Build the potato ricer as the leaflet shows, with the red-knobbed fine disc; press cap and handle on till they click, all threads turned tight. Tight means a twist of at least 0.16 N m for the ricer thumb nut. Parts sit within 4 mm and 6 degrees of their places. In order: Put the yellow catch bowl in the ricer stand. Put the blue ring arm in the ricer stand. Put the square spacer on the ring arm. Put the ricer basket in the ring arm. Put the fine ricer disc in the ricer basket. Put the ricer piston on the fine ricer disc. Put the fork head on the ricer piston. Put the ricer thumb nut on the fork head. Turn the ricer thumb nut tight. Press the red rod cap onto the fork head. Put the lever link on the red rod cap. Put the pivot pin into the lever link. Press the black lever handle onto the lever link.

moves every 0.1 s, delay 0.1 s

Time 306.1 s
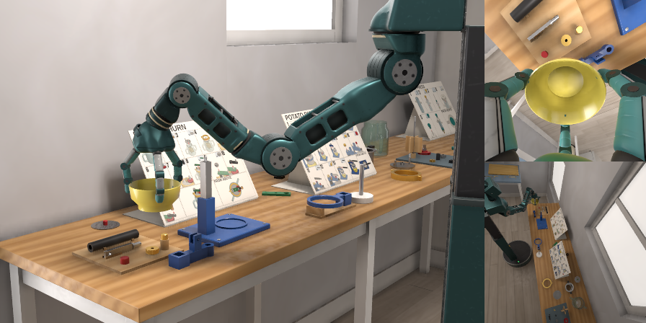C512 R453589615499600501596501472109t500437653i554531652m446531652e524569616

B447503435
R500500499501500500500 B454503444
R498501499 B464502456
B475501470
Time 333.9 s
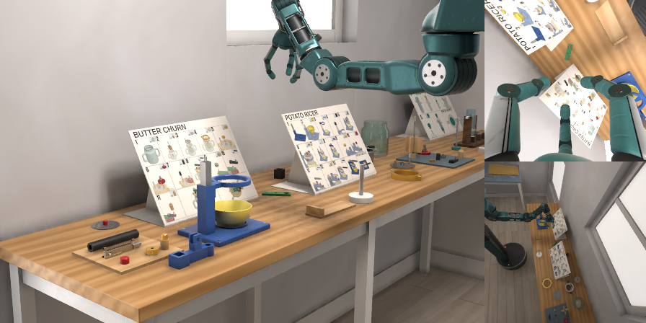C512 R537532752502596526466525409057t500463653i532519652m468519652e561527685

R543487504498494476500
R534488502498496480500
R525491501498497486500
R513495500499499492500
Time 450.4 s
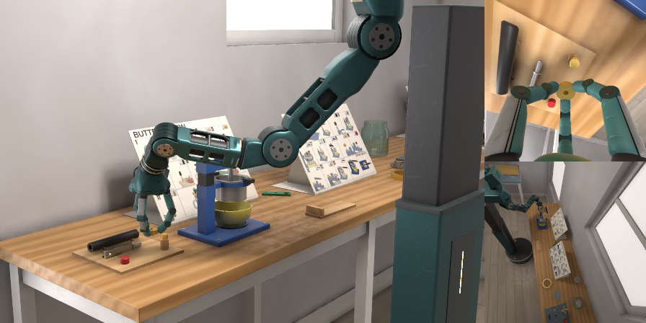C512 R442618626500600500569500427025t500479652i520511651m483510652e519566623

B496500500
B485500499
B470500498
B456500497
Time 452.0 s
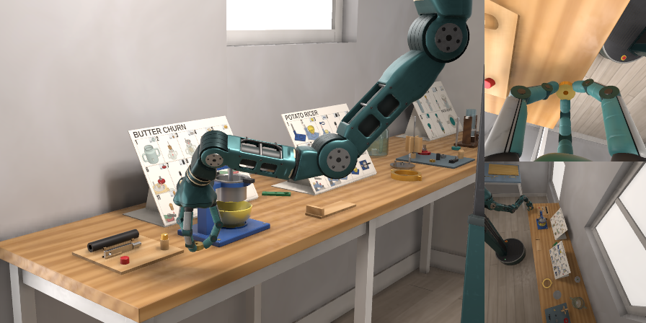C512 R472619600500600500568500426025t500479652i520511651m483510652e550566595

Ri482488490
Ri482488490
Ri482488490m518489490
Ri482488490m518489490
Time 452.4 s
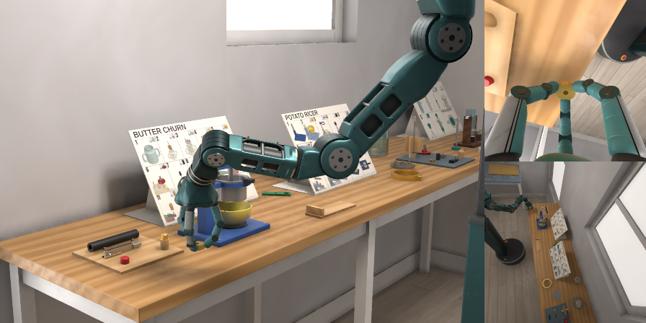C512 R472618599500600500568500426025t500479652i520511651m483510652e550566595

Ri482488490m518489490
R501492501i482487490m518489490
R501481505i482487490m518489490
R500468511500499500500i482487490m518489490
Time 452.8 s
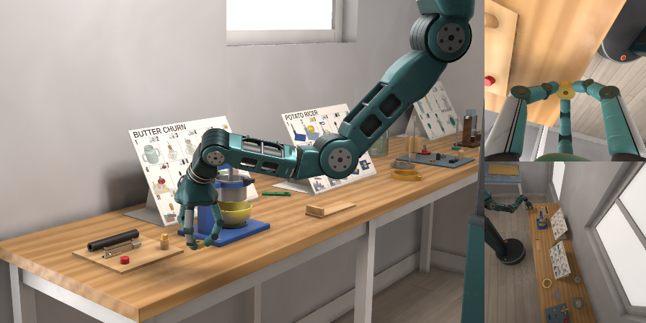C512 R472615600500600500568500426025t500479652i519511651m483510652e549566595

R500459516i483487490m518489490
R500454520500499500500i483487490m518489490
R500453521500498500500i483487490m518489490
R501454524i483487490m518489490
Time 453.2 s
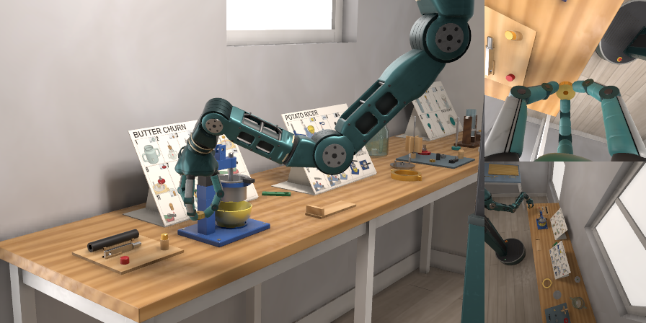C512 R472597608499600500569500428025t500479652i519511651m483510652e546563598

R501455527500498499500i483487490m518489490
R500458532i483487490m518489490
R500461535500498500500i483487490m518489490
R501465538500498500500i483487490m518489490
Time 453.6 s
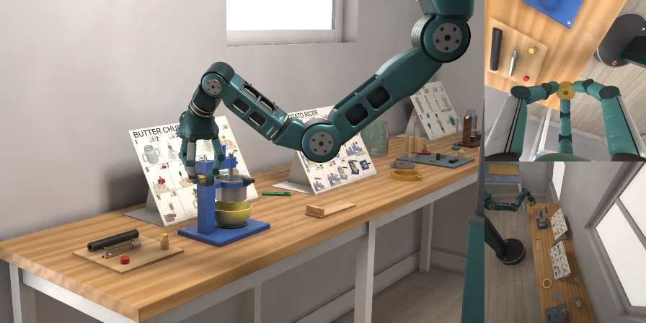C512 R472579620500600500571500430025t500479652i519511651m483510652e541557605

R501469542500498500500i483487490m518489490
R501475545500498499500t500516493i483487490m518489490
R501480548500497500500i483487490m517489490
R501485549500497500500i483487490m518489490
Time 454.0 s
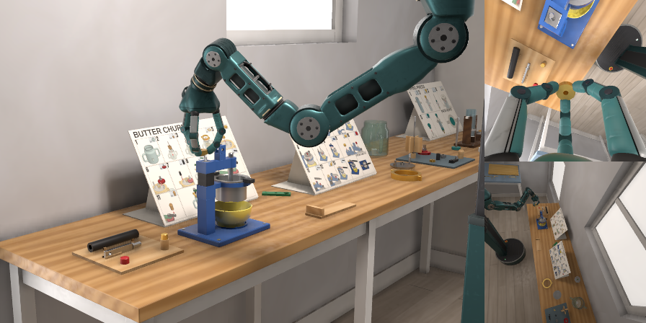C512 R473568639500600500574500432025t500479652i520511651m483510652e537550616

R501491549500497500500i483487490m518489490
R501495542i483487490m518489490
R501498532501498501500i483487490m518489490
R501499519i483487490m518489490
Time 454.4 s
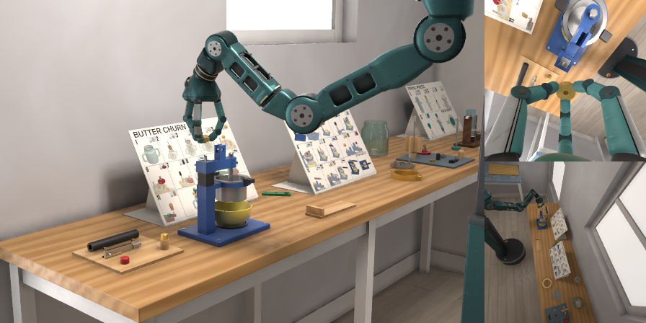C512 R473565657500600500576500435025t500479652i520511651m483510652e537546627

R500499508i483487490m518489490
Ri483487490m518489490
R500500499i483487490m518489490
Ri483486490m518489490
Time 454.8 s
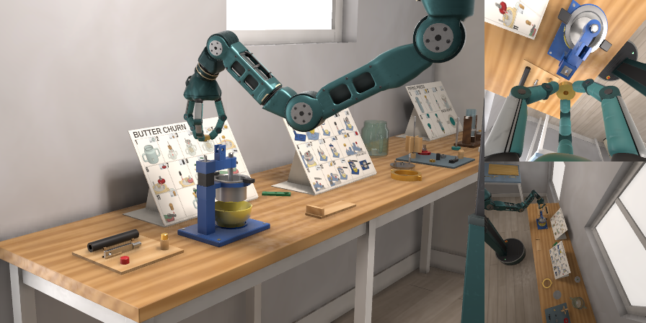C512 R473565659500600500576500435025t500479652i520511651m483510652e537546628

R500505500500499500500i483486491m518489490
R499512500499498500500i483486491m518489490
R498518501499498500500i483486490m518489490
R498517501500498500500i483486490m518489490
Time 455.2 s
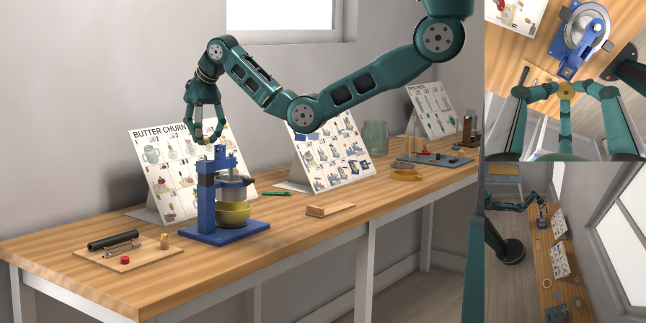C512 R473570659500600500578500437025t500479652i520511652m483510652e538548628

R499513500500498500500i483486490m518489490
Ri483486490m518489490
Ri483486490m518489490
Ri483486490m518489490
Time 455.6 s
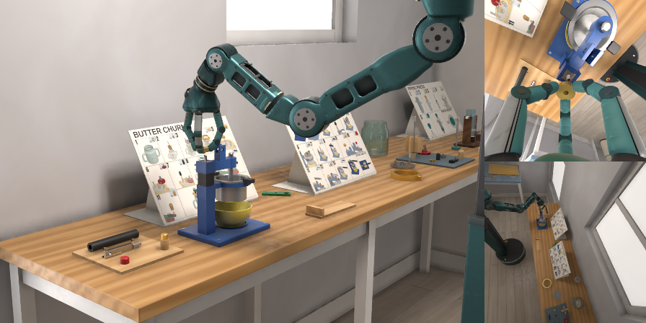C512 R472573659500600500579500438025t500479652i520511652m483510652e539549628

Ri483486490m518489490
R502501503501500500500i483486490m518489490
R505502507502500500500i483486490m517489490
R506504508502500500500i483486490
R504506505i483486490
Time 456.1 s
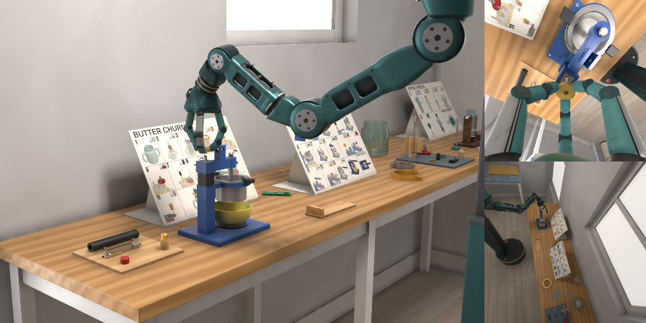C512 R474574661500600502579501438025t500479652i520511652m483510652e540550628

R501507502i483486490
R500506500i483486490
R500506499i483486490
R500506500i483486490
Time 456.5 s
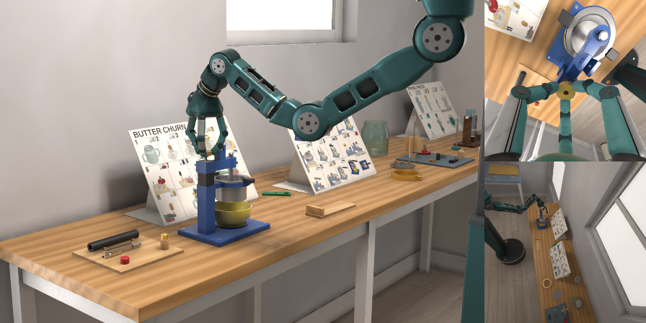C512 R474577662500600502579501438025t500479652i520511652m483510652e541552628

R500505500i483486490
Ri483486489
Ri483486489
Ri483486489
Ri483486490
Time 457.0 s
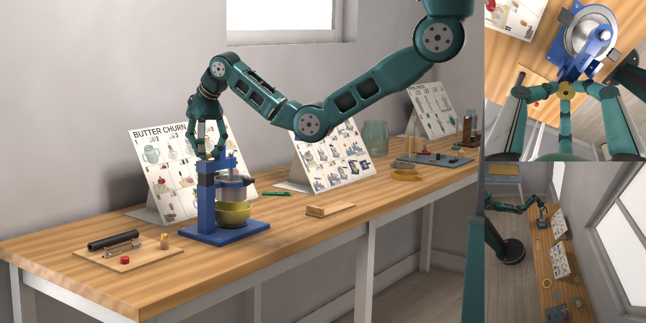C512 R474578662500600502579501438025t500479652i519511651m483510652e542552628

R500501500500511500500i483486490
R500501500500531500500i483486490
R500501499500546500500i483486490
R500501499501551501500i484486490
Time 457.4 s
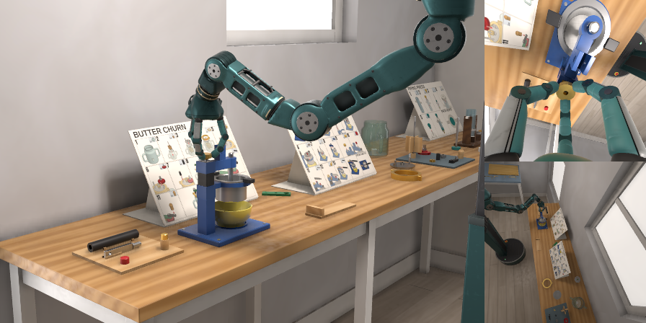C512 R474578662500600501550501414025t500479652i519511651m483510652e539549626

R500501499501551501500i484486490
R500501499500551501500i484486490
R500500499500541500500t500508497i492492496m509494496
R500500499500521499500t500501500i500500501m501500500
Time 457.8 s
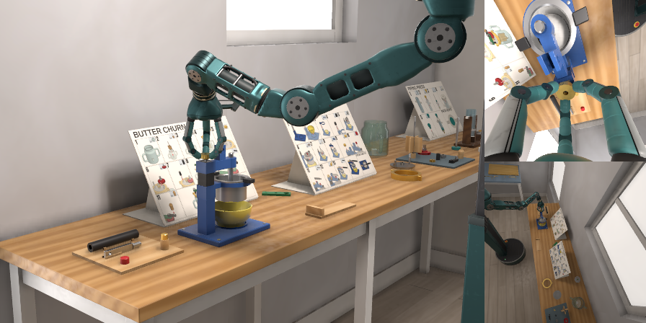C512 R474578662499600502484502401025t500479652i519511651m483510652e532539625

Rt500499500i501500500m499500500
Rt500499500i501501500m499501500
R501501499500500500500t500498499i501501499m498501499
Rt500498499i502501499
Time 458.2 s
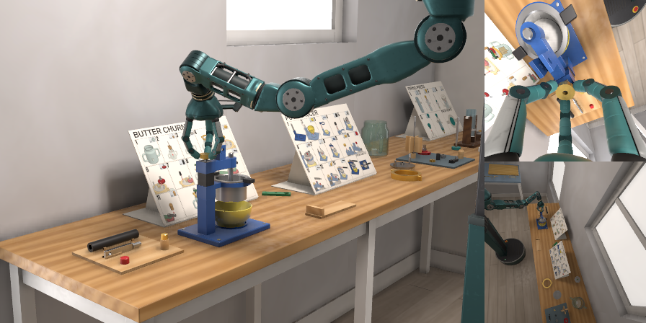C512 R474578662500600502479502402030t500476653i521512652m481511652e531537625

Rt500496499i504502500m495503500
Rt500496500i503502501
hold
hold
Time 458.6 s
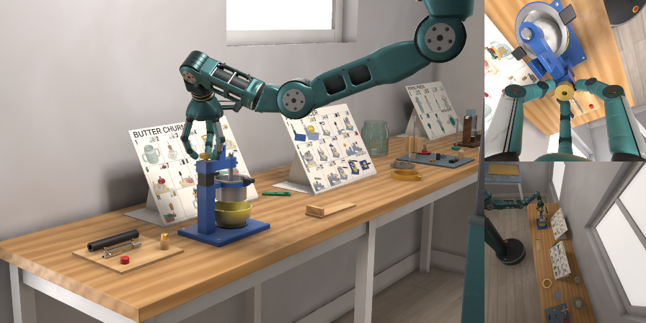C512 R474578662500600502479502402039t500472652i524514652m476514652e531538625

R500500500500489500500
R500500500500469500500
R500500500500454499500
R501500500500450499500
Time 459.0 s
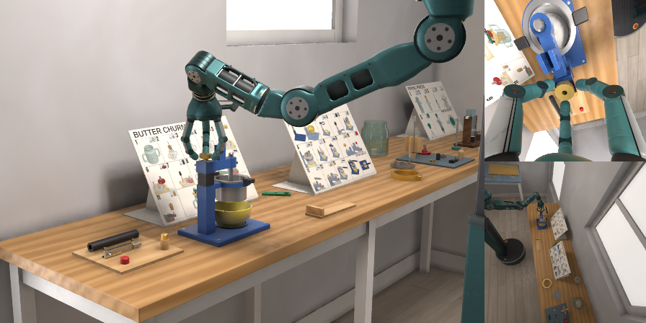C512 R474578661500600502516502401040t500472652i525514652m476514652e535545624

R500500500500449499500
R500500501500449499500
R500500501500460500500
R500500501500479500500
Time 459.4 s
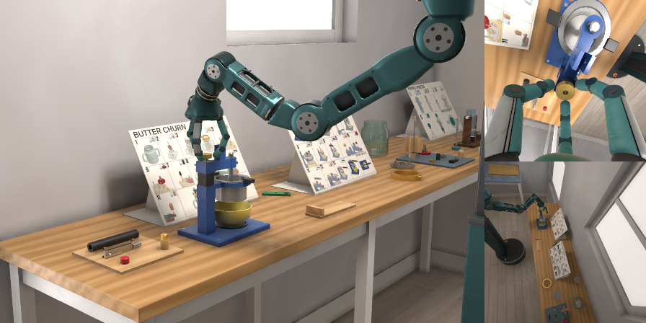C512 R474578662500600502575501434040t500472652i525514652m476514652e541552627

hold
hold
hold
R501499500498502501500t500504500i496498500m504498500
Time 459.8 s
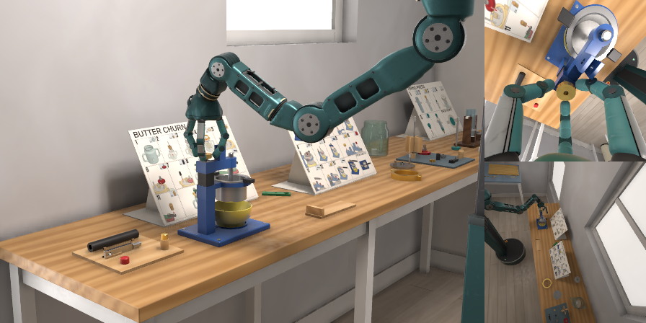C512 R474578662500600502579501438040t500472652i525514652m476514652e542552628

R501498501497506501500
R501499501498522500500t500504500
R501500501499539500500i496498499m503498499
R500500499500549500500t500506498i491495496m509495496
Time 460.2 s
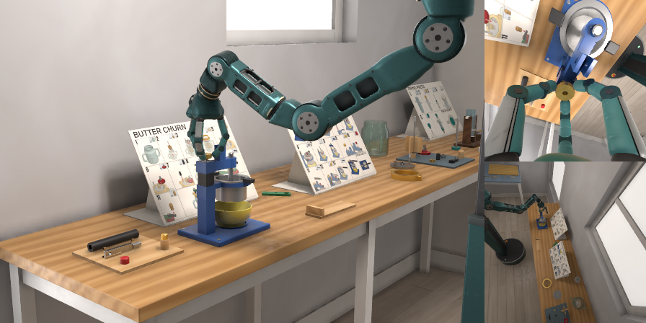C512 R474578662500600499557499418031t500476652i521512652m480512652e540550627

R499499499500551499500t500501500i499499500m501499500
R499500500500551499500t500503499i497498499m504498499
R499499500501547500500t500504499i496498499m504498499
R500499500501530500500t500501499i498499499m501499499
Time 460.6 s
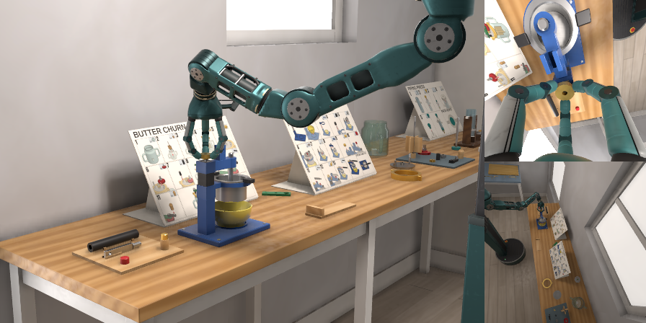C512 R474578662499600499488499401028t500477652i519511652m481511652e533540625

R500500500500507500500t500499500i500500499m499500500
R500500500500481500500t500498500i501501500m498501500
R500500500500461500500t500498500i501501500m498501500
R500500500500451500500t500497500i502501500m497501500
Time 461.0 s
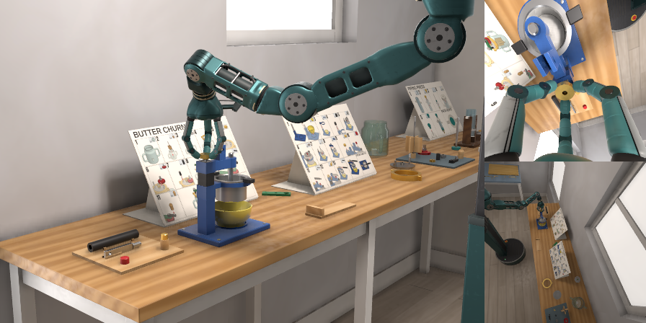C512 R474578662500600499507499400032t500475652i520512652m480512652e534543625

R500500500500449500500
R501500501500449501500t500499500
R501500501500453501500t500502501i499499501m501499501
R500500501501470501500t500502500i498499500m502499500
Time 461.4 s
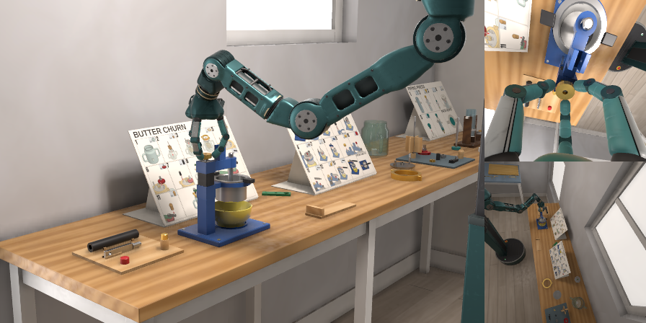C512 R474578662500600499571500430035t500473652i522512652m478513652e541551628

R500500500500493500500t500509497i489494496m511494496
R501500500499520500500t500502500i498499500m501499500
R500500500499540500500t500506498i491495497m508495497
R499500499500549500500t500503499i495497498m505497498
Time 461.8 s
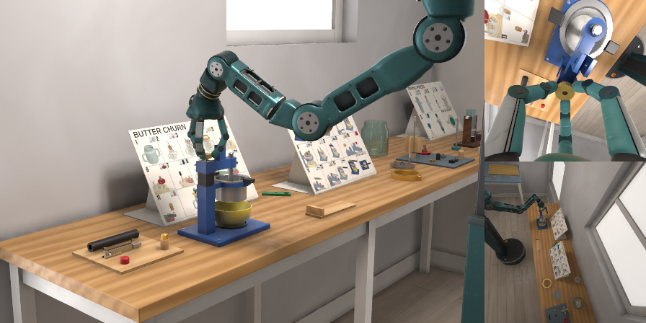C512 R474578662500600499557499418028t500477652i519511652m481511652e540550627

R499500499500551499500t500505498i494496497m507496497
R499500500500551499500t500504499i495497498m505497498
R499500500501548499500t500503499i496498498m504498498
R500499500501530500500t500501500i499499500m501499500
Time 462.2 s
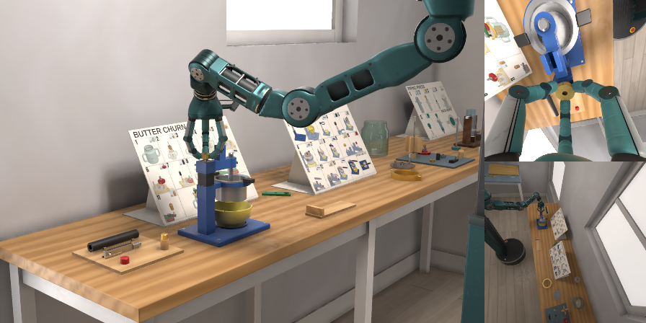C512 R474578662499600499488499401027t500477652i519511652m481511652e533539625

R500500500501507500500t500499500i501500500m499500500
R500500500500481500500t500498500m499501500
R500500499500461499500t500498500i501501500m498501500
R500500500500451500500t500497500i502501500m498501500
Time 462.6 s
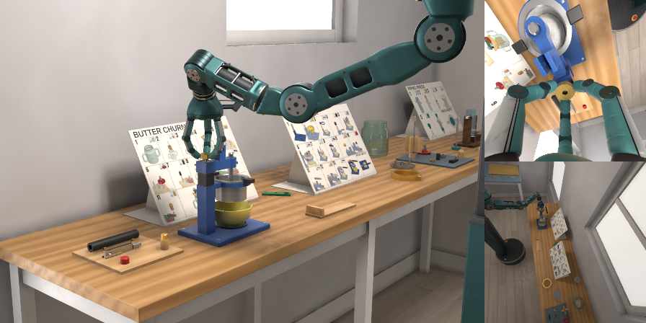C512 R474578662500600499507499400031t500475652i520512652m480511652e534543625

R500500500500449500500i502501500m498501500
R501500501500450500500
R501500501500453501500t500502500i499499500m501500500
R500500501500470501500i497498499m502499500
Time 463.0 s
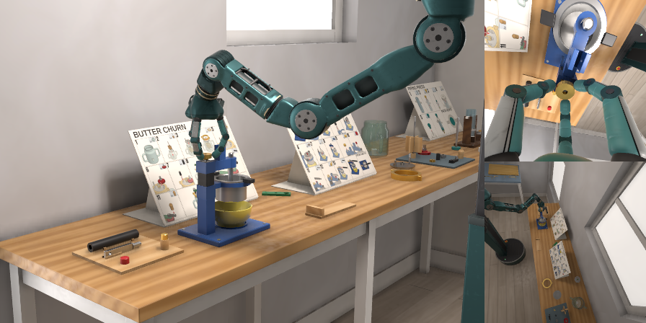C512 R474578662500600499571500430034t500473652i522513652m479512652e541551628

R500500501500493501500t500508497i489494495m510494496
R500500500500520500500t500500501i499500500m499500500
R500500499500540500500t500504499i493496498m506497498
R499500499500549500500t500506498i491495496m509495496
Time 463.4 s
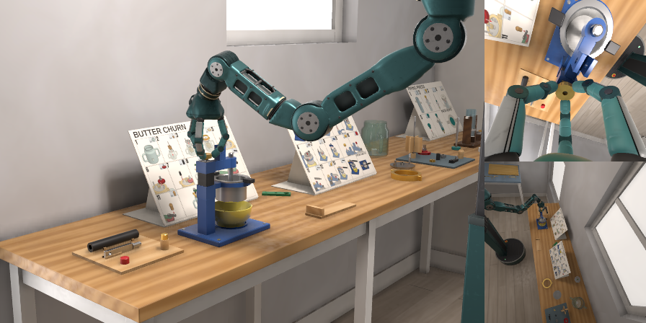C512 R474578662499600499557500418029t500476652i520511652m480511651e540550627

R499500500500551500500t500508497i490494495m510494496
R499500500500551499500t500506498i491495496m508496497
R500500500500548499500t500504499i494496498m505497498
R500499500501530499500t500501499i498499499m502499499
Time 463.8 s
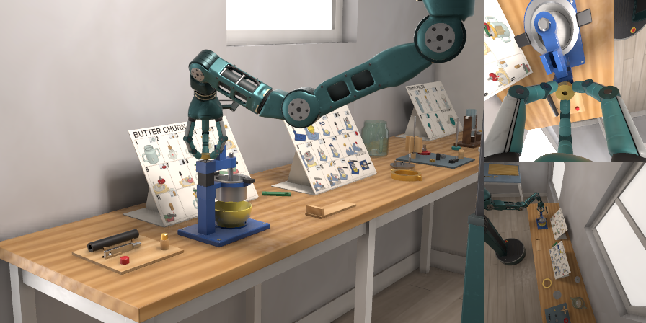C512 R474578662499600499489499401027t500477652i519511651m482511651e533540625

R500500500501508499500t500499500i501500500m499500500
R500500500500481500500t500499500i501501500
R500500500499461500500t500498500i501501500m498501500
R501500500500451500500t500498500i502501500m498501500
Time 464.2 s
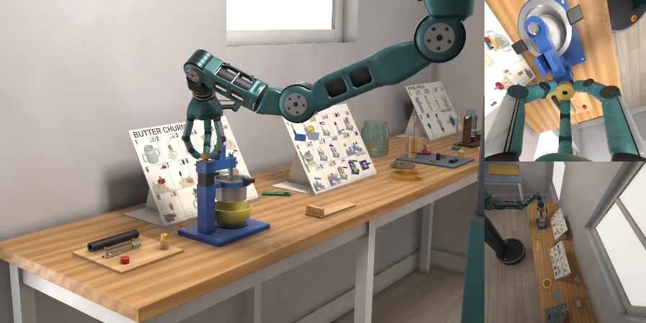C512 R474578662500600499507499400031t500475652i520512652m481511651e534543625

R500500500501449501500t500498500m498501500
R500500501500449501500
R501500501500453500500t500501501i499499501m500500501
R501500501500471500500t500502500i498499500m502499500
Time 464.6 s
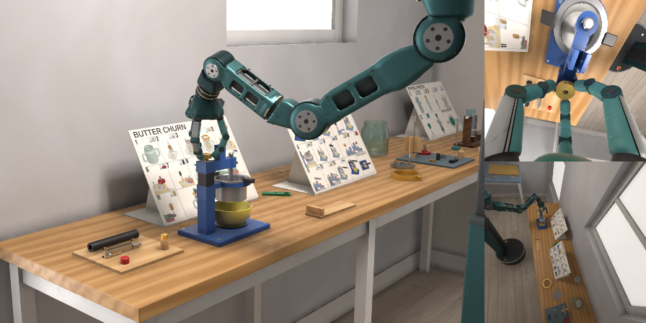C512 R474578662500600500571500430034t500474652i522513652m479512652e541551628

R500500500500493501500t500508497i489494495m510494496
R500500500500519500500t500501500i498499500m501500500
R500500499500540500500t500506498i492495497m507496497
R500500499500549500500t500508497i489493495m510494495
